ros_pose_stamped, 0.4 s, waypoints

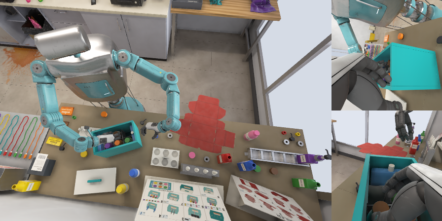R 431 82 189, -51 18 -84, 29 96 4, 42, tips 15 18 124, 22 76 125, 4 75 125. L 498 321 262, 38 -36 -85, 60 80 -6, 43, tips 15 -18 125, 21 -76 126, 4 -75 125. Base. Camera 731 400 1205, -38 5 -93, 15 99 -1
right_pose: {position: {x: 0.4308, y: 0.0818, z: 0.1886}, orientation: {x: -0.135, y: -0.950, z: -0.058, w: 0.275}}
right_gripper: {position: 0.0423}
right_thumb: {thumb_x: 0.0148, thumb_y: 0.0181, thumb_z: 0.1244}
right_index: {index_x: 0.0216, index_y: 0.0755, index_z: 0.1252}
right_middle: {middle_x: 0.0038, middle_y: 0.0751, middle_z: 0.1248}
left_pose: {position: {x: 0.4983, y: 0.3211, z: 0.2620}, orientation: {x: 0.296, y: 0.916, z: -0.115, w: 0.247}}
left_gripper: {position: 0.0425}
left_thumb: {thumb_x: 0.0151, thumb_y: -0.0181, thumb_z: 0.1246}
left_index: {index_x: 0.0214, index_y: -0.0758, index_z: 0.1259}
left_middle: {middle_x: 0.0039, middle_y: -0.0754, middle_z: 0.1255}
base: {forward: 0.0000, left: 0.0000, turn_left: 0.000}

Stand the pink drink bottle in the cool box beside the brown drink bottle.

right_pose: {position: {x: 0.4408, y: 0.0743, z: 0.2656}, orientation: {x: -0.203, y: -0.937, z: -0.080, w: 0.274}}
right_gripper: {position: 0.0422}
right_thumb: {thumb_x: 0.0147, thumb_y: 0.0182, thumb_z: 0.1244}
right_index: {index_x: 0.0216, index_y: 0.0753, index_z: 0.1252}
right_middle: {middle_x: 0.0039, middle_y: 0.0752, middle_z: 0.1248}
left_pose: {position: {x: 0.4983, y: 0.3211, z: 0.2619}, orientation: {x: 0.296, y: 0.916, z: -0.115, w: 0.246}}
left_gripper: {position: 0.0423}
left_thumb: {thumb_x: 0.0151, thumb_y: -0.0182, thumb_z: 0.1246}
left_index: {index_x: 0.0214, index_y: -0.0756, index_z: 0.1258}
left_middle: {middle_x: 0.0039, middle_y: -0.0753, middle_z: 0.1255}
base: {forward: -0.0001, left: -0.0002, turn_left: 0.000}
